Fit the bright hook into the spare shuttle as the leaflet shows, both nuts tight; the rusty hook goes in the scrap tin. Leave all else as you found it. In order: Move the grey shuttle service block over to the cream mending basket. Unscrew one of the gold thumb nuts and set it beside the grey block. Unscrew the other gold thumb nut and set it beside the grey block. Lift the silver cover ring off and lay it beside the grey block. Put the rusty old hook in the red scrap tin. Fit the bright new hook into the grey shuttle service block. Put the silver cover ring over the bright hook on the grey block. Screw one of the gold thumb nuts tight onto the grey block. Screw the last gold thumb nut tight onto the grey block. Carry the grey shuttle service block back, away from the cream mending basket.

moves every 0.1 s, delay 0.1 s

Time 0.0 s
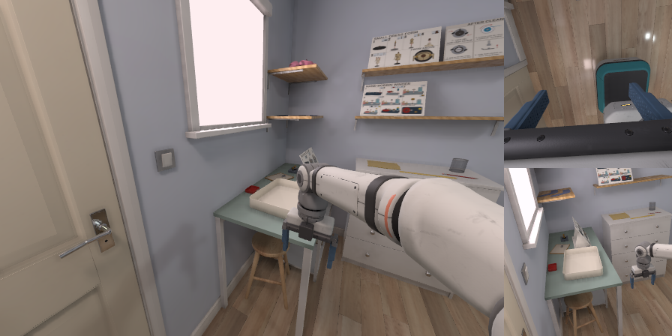C517 R538594351501600500587499450110e548526258 E530517

hold
R500499500
R500496500e500496500
R500491500e500491500
R500486500e500486500
R500482500e500482500
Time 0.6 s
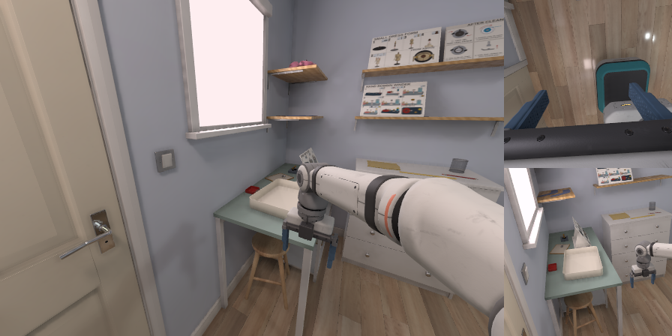C517 R538594351501600500587499450110e548526258 E530517

R500479500e500479500
R500475500e500477500
R500471500e500477499
R500473500e500477499
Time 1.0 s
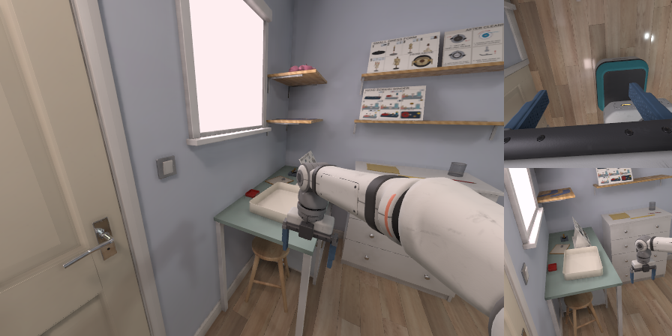C517 R538593351501600500587499450110e548526258 E530517

R500476500e500477500
R500478500e500477500
R500477500e500477500
R500477499e500477500
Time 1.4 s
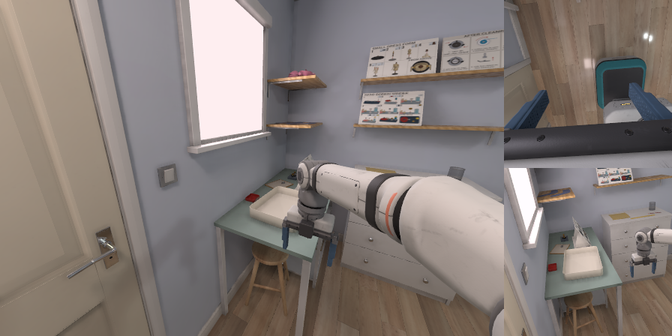C517 R538592351501600500587499450110e548526258 E530517

R500476500e500477500
R500478500e500477500
R500477500e500477500
R500478500e500477500
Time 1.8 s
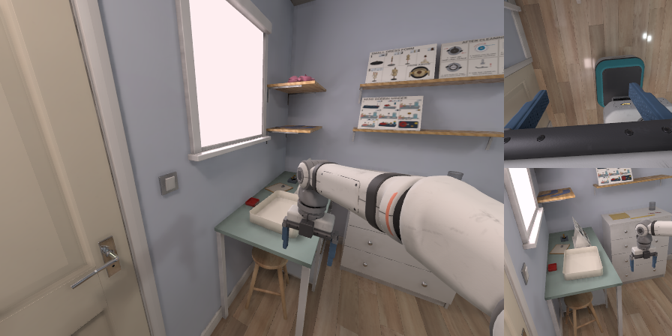C517 R538592351501600500587499450110e548526258 E530517

R500476500e500477500
R500478500e500477500
R500477500e500477500
R500476500e500477500
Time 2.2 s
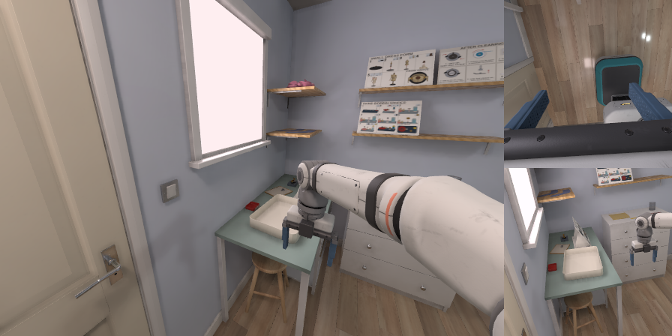C517 R538592351501600500587499450110e548526258 E530517

R500477500e500477500
R500478500e500477500
R500478500e500477500
R500477500e500477500
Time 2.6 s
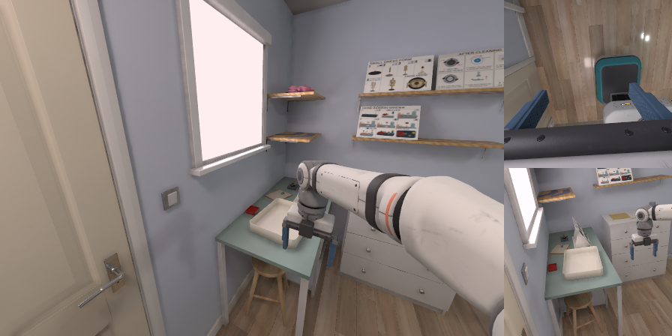C517 R538592351501600500587499450110e548526258 E530517

R500477500e500477500
R500477499e500477500
R500477500e500477500
R500477500e500477500
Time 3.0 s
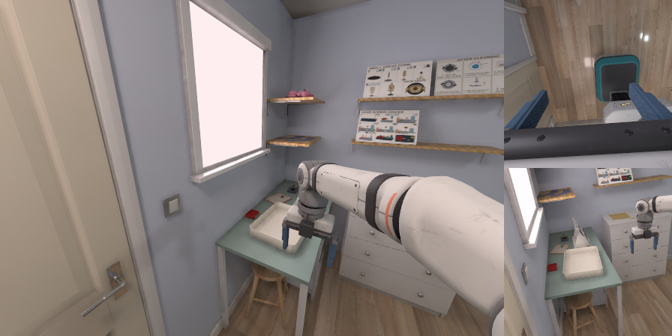C517 R538592351501600500587499450110e548526258 E530517

R500476500e500477500
R500477500e500477500
R500478500e500477500
R500481500e500477500
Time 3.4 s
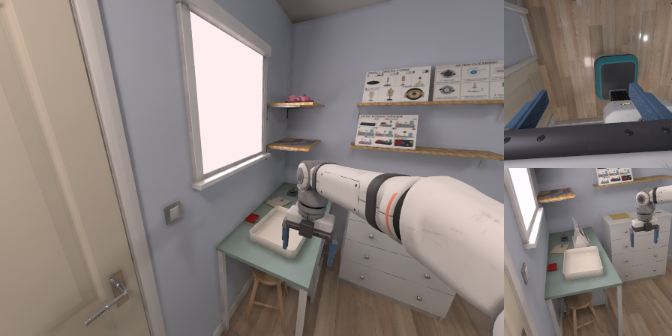C517 R538592351501600500587499450110e548526258 E530517

R500484500e500479500
R500489500e500485500
R500493500e500492500
hold
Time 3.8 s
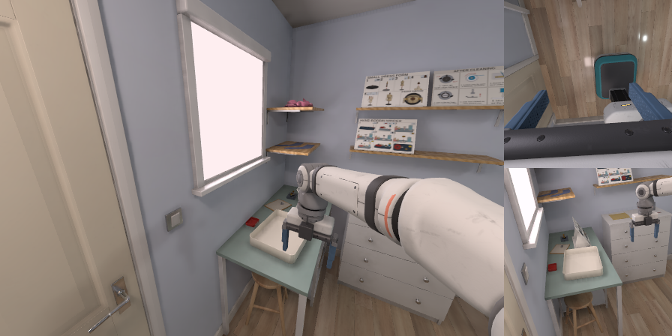C517 R538594351501600500587499450110e548526258 E530517

hold
hold
E493505
E472520
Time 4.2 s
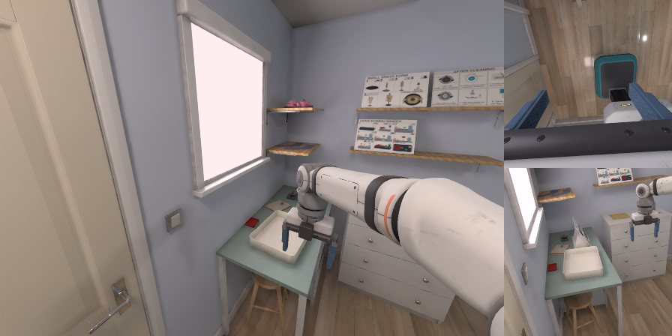C517 R538594351501600500587499450110e548526258 E530517

E439543
E405567
E379584
E370590
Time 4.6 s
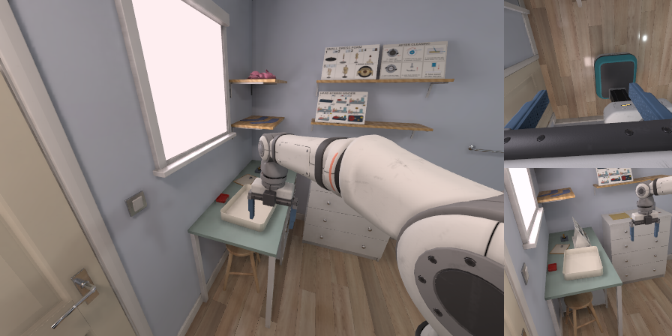C527 R506590357501600500596499473110e539522270 E517527

E380583
E407565
hold
hold
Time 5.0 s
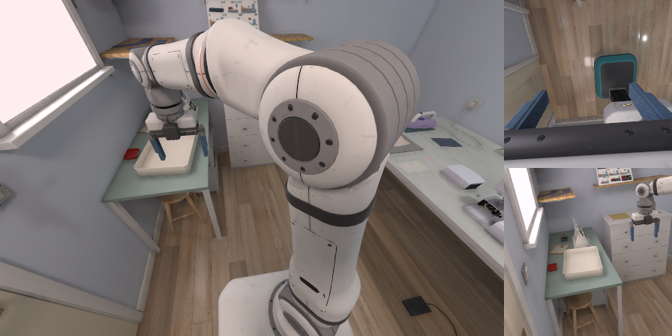C545 R446583349501600500598499520110e515515286 E489546

hold
hold
hold
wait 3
B502500499
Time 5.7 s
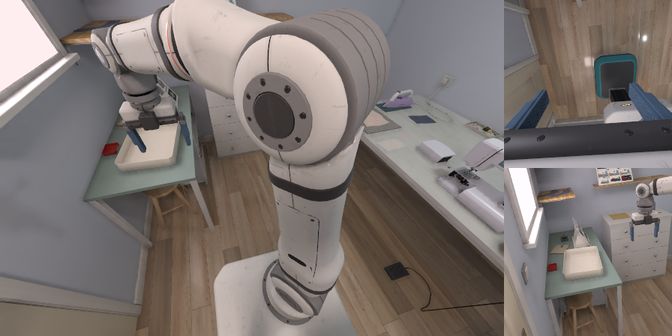C548 R440582346501600500597499525110e512514287 E486548

B504500498
B507500497
B510500495
B513500492
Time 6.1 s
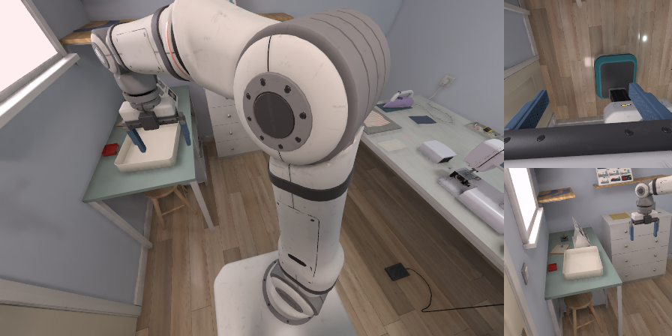C548 R440582346501600500597499525110e512514287 E486548

B515500490
B518500488
B521500487
B524499485
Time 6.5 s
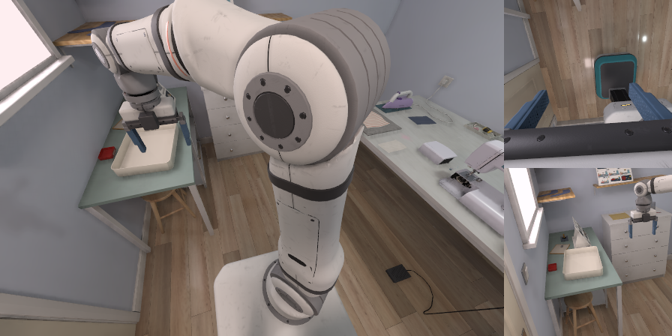C548 R440582346501600500597499525110e512514286 E486548

B527499483
B529499482
B531499482
B534499481
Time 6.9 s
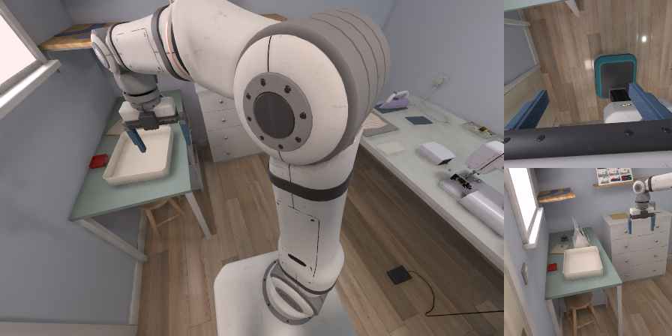C548 R440582346501600500597499525110e512514286 E486548

B537498480
R501501501 B539498479
B540498478
B543498479
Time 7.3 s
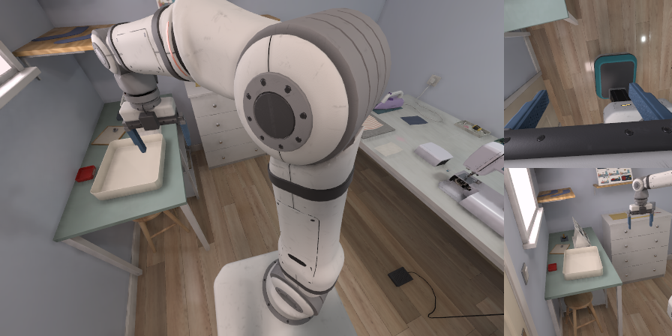C548 R440582346501600500597499525110e512514287 E486548

B545497478
R500500502 B547497478
B549497478
B551497479
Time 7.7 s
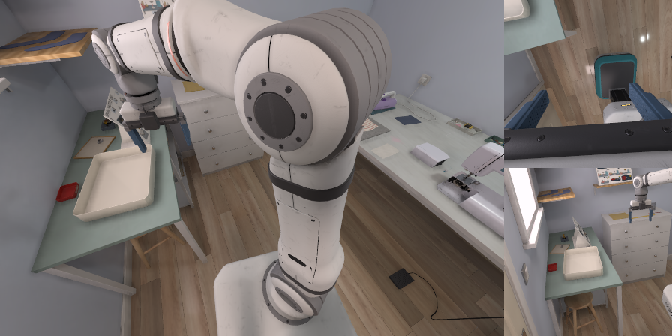C548 R440582346501600500597499525110e513514285 E486548

B552497480
B553497481
B555497481
B555497481
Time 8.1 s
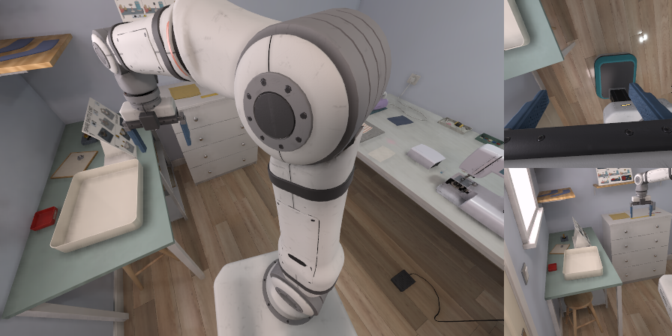C548 R440582346501600500597499525110e513514285 E486548

R500500500 B556497481
B557497480
R500500500 B558496479
B559496478
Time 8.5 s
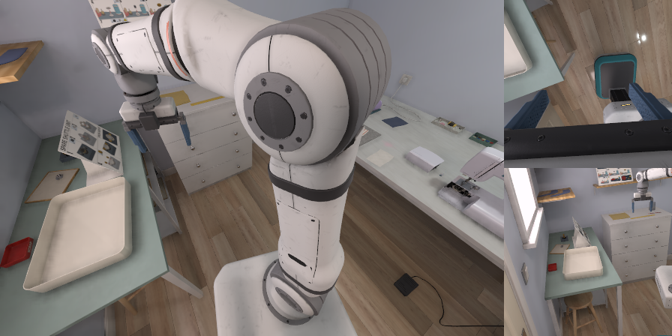C548 R440582346501600500597499525110e513514284 E486548

B560496478
B561496478
B561496479
B561496478
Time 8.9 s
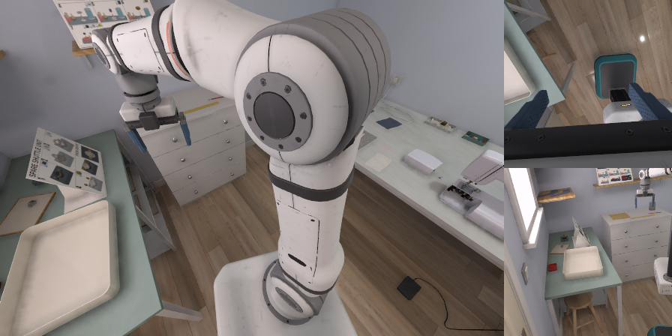C548 R440582346501600500597499525110e513514284 E486548

B561495477
B561495477
B560495478
B559495479
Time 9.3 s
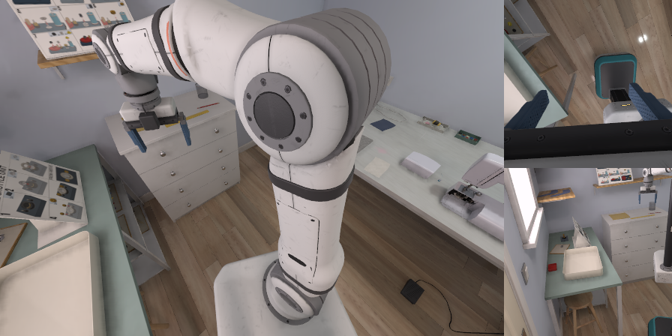C548 R440582346501600500597499525110e513514284 E486548

B559495480
B559494482
R500500500 B559495482
B557495484
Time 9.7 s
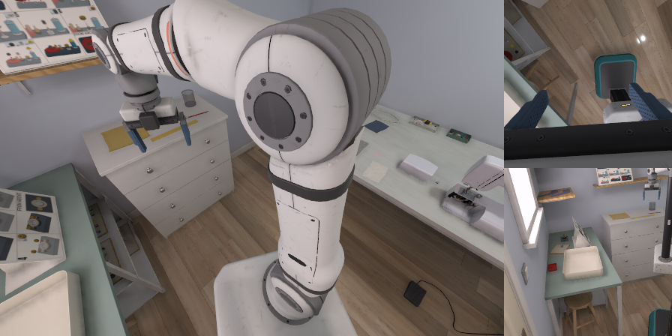C548 R440582346501600500597499525110e513514284 E486548

B556495484
B555495485
B554495486
B553495487
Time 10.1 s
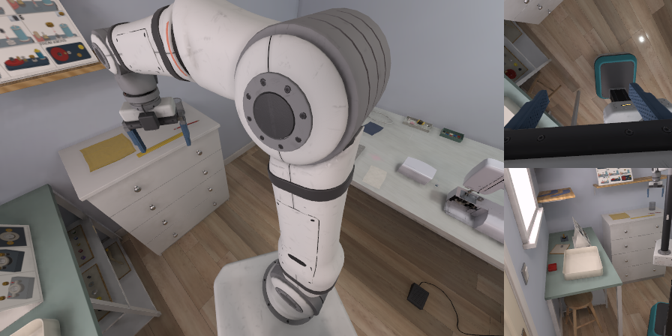C548 R440582346501600500597499525110e512514287 E486548

B551495488
B550495490
B547495490
B546495492
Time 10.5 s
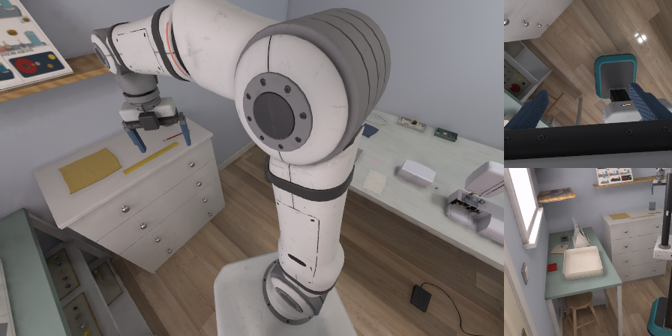C548 R440582346501600500597499525110e512514285 E486548

B544495493
B542495494
B539495496
B537495497
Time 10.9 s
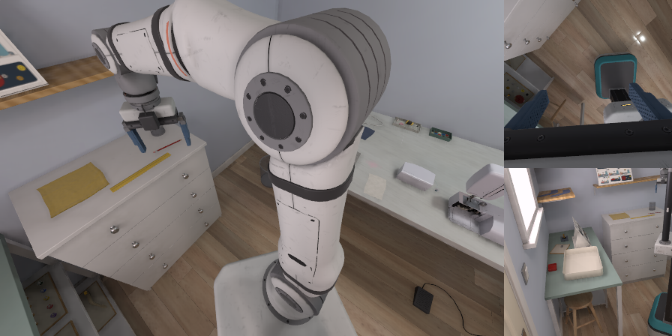C548 R440582346501600500597499525110e512514285 E486548

B535495499
B532495500
B529495502
B527495503
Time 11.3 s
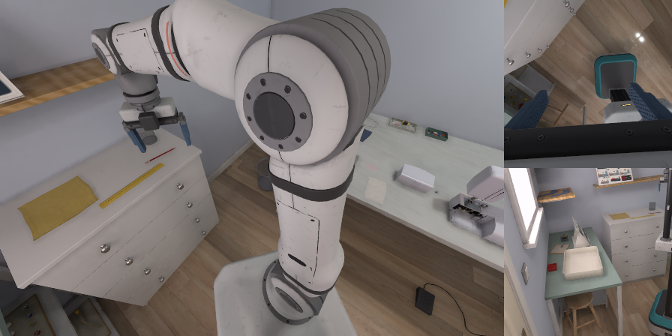C548 R440582346501600500597499525110e512514287 E486548

B524495504
B521495505
B518495505
B515495504
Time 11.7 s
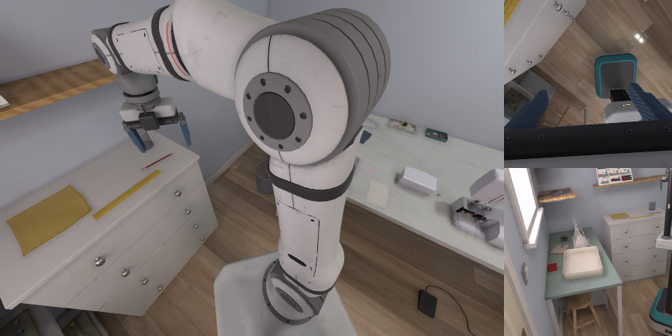C548 R440582346501600500597499525110e512514286 E486548

B512495503
B509495502
B506495501
B504495501
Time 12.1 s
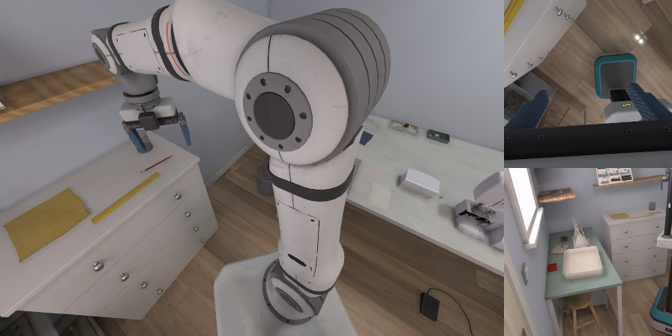C548 R440582346501600500597499525110e512514287 E486548

B503495504
B504495508
B505495516
B507495525
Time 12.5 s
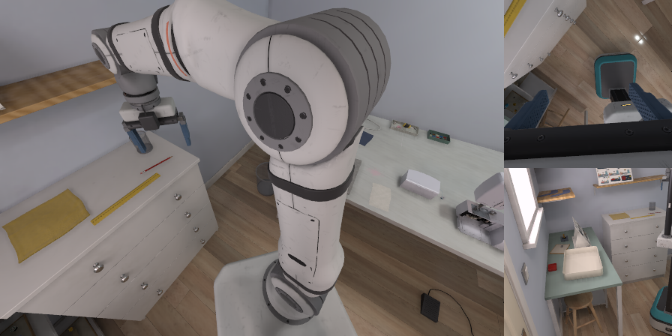C548 R440582346501600500597499525110e512514287 E486548

B510495535
B513496545
R499501500 B514496557
R499500499 B516496567
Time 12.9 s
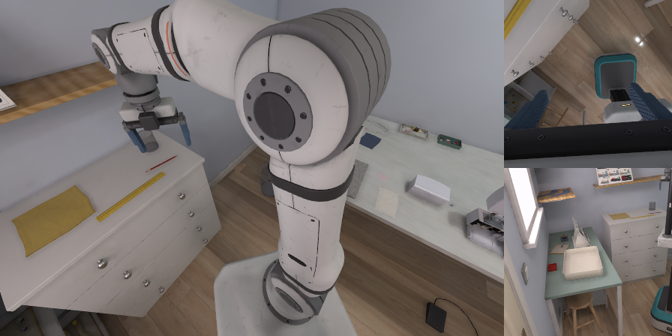C548 R440582346501600500597499525110e512514287 E486548

B519498576
B521498585
R499501500 B524499595
B526500603
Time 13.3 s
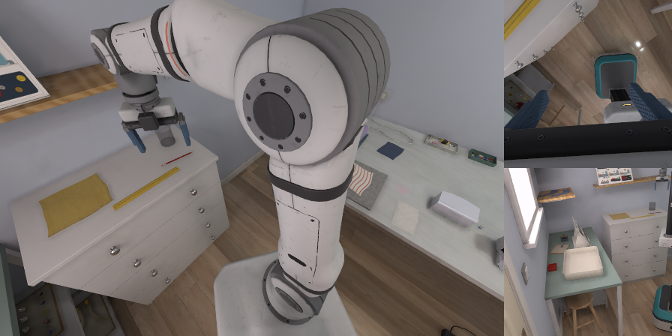C548 R440582346501600500597499525110e513514286 E486548

B528502611
R498501501 B528502617
R500500499500499500500 B529503622
R502498497 B533507624
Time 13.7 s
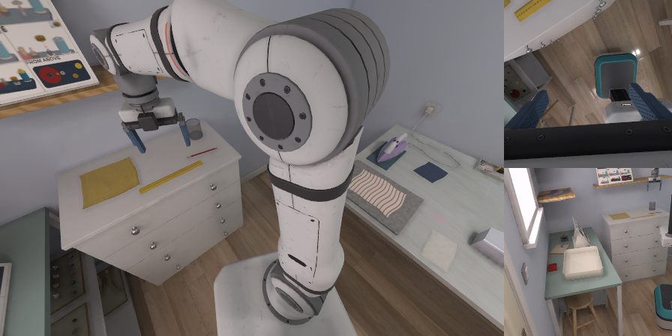C548 R439582346501600500597499525110e513514286 E486548

B536510622
B533505616
B531505620
B536512615
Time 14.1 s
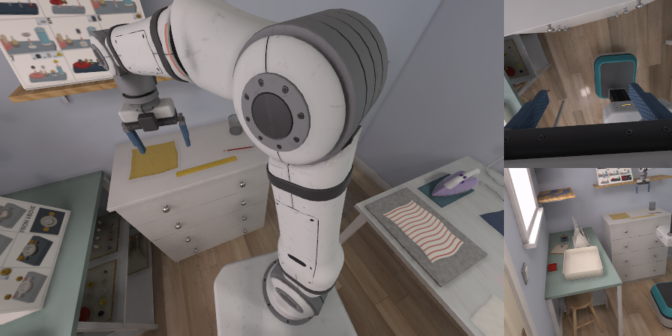C548 R439582346501600500597499526110e513514286 E486548

R493503504 B536514609
B532506595
B532506602
B535513593
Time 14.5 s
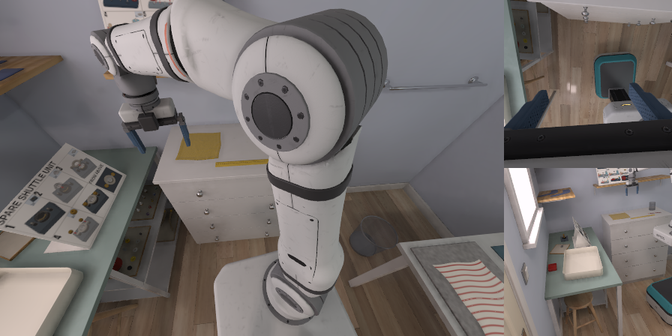C548 R439582346501600500597499526110e511514287 E486548

B534513588
B529506583
B531510590
B532516582
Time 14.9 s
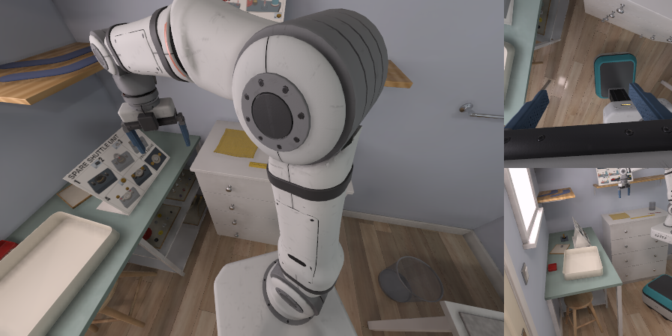C548 R439581346500600501597500526110e510514288 E486548

B530513584
B530510585
B534515583
B534518582
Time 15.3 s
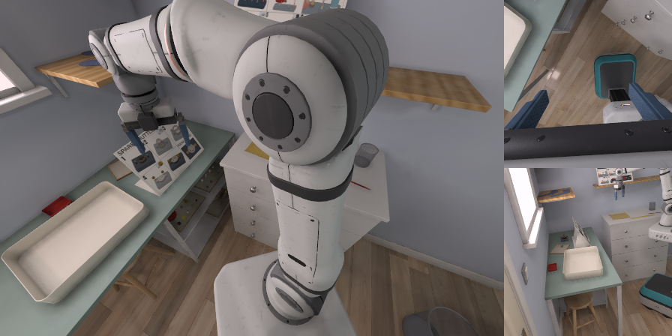C548 R439581346500600501597500526110e510514288 E486548

R489507506 B529512574
B529512574
B530518564
B528517564
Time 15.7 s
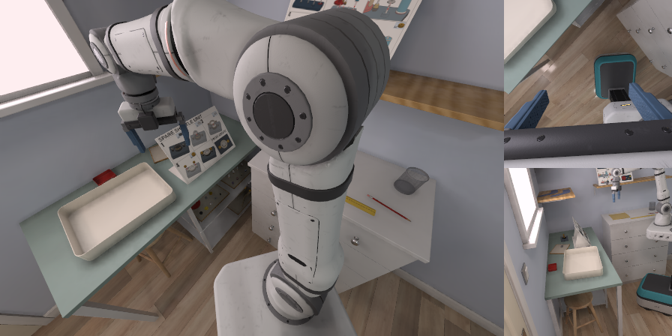C548 R439581346500600501596500526110e510514288 E486548

B524513556
B523515555
B521518546
R491505505499501499500 B517516543
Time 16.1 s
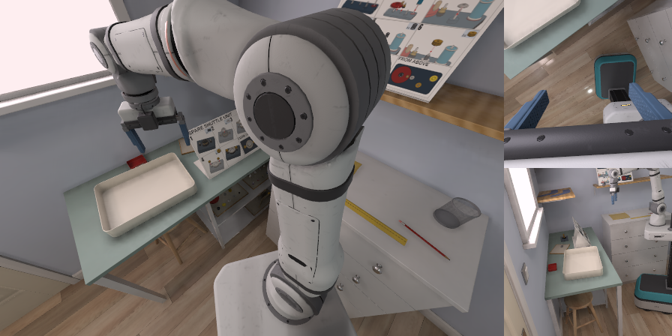C548 R439581346500600501597500526110e511514287 E486548

R502500500 B514515540
B513518531
B511519524
B508518518
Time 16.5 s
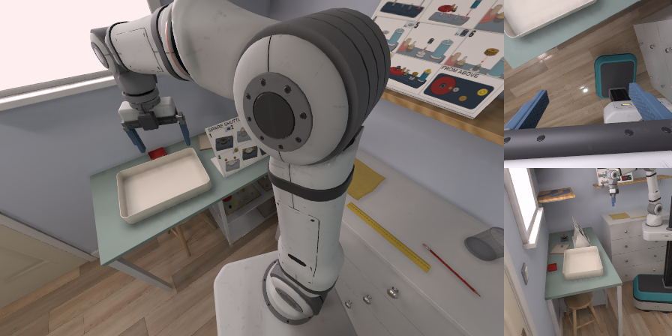C548 R440582346501600500597499525110e512514287 E486548

B505518514
B503520506
B500520504
R499501501
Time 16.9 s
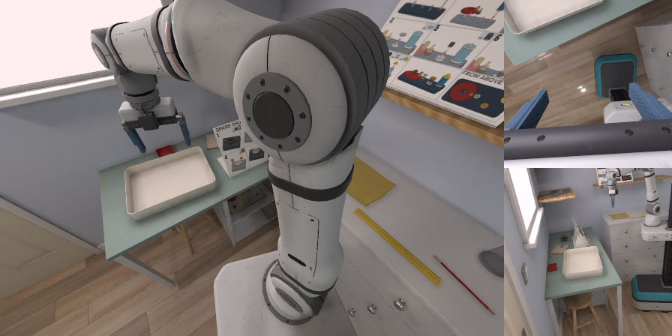C548 R440582346501600500597499525110e512514287 E486548

hold
hold
hold
hold
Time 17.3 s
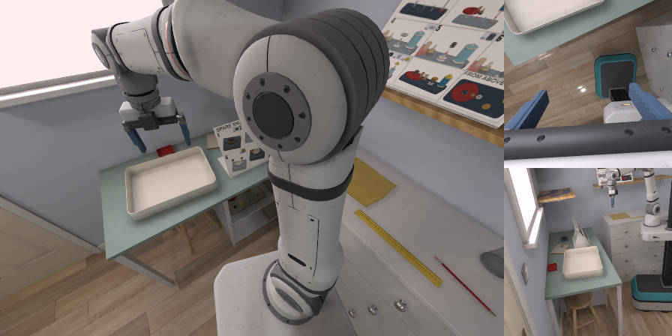C548 R440582346501600500597499525110e512514287 E486548

hold
B501500502
B504500511
B506500526
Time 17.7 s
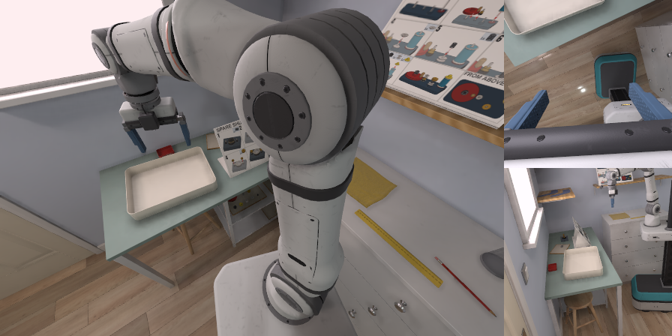C548 R440582346501600500597499525110e512514288 E486548

B506501538
R500499496 B506502536
R499500500 B504502523
B506502514
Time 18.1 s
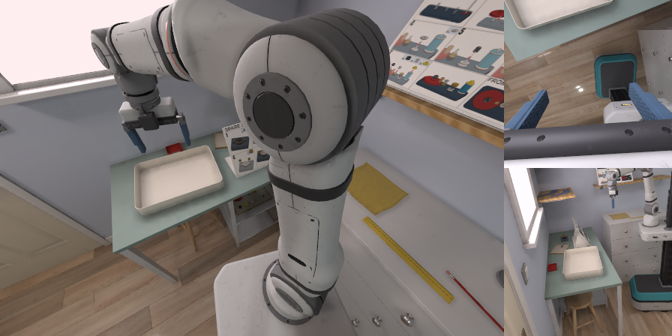C548 R440582346501600500597499525110e512514287 E486548

R501499500 B512503510
B521503508
B529502505
B536501503
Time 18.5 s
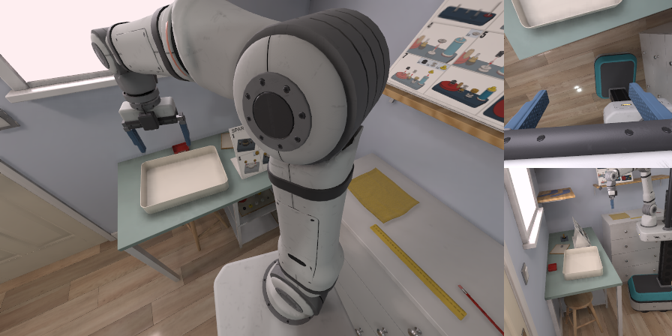C548 R440582346501600500597499525110e512514286 E486548

B541501504
B546501507
B550501509
B552501511
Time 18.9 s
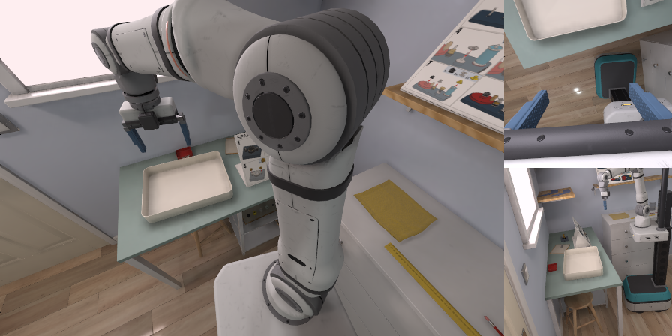C548 R440582346501600500597499525110e513514285 E486548

B553501512
B552501513
B550501513
B546501511
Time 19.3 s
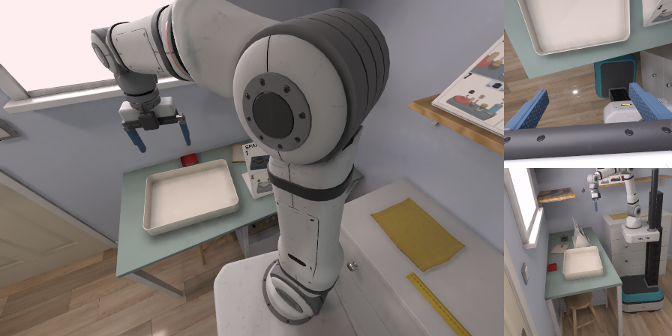C548 R440582346501600500597499525110e513514285 E486548

B541502509
B535502507
B528502503
B520502500
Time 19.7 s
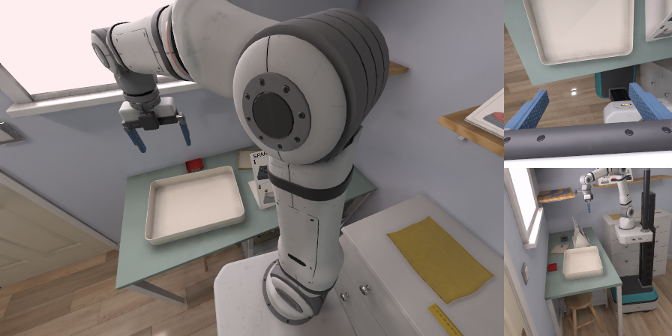C548 R440582346501600500597499525110e512514286 E486548

B511503498
hold
hold
hold
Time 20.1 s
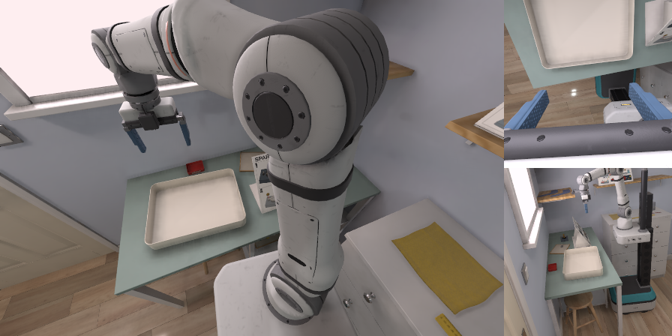C548 R440582346501600500597499525110e512514288 E486548

hold
hold
hold
R501510510501503500460 B500500500
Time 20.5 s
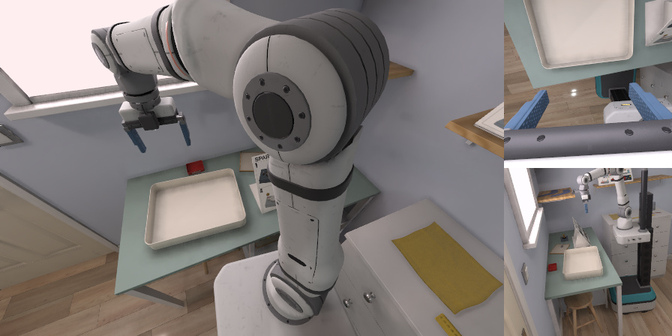C548 R440582346501600500597499525110e512514287 E486548

R502522522501507499500
R503534534501511499500
R503539539502513499500
R504541541502513499500
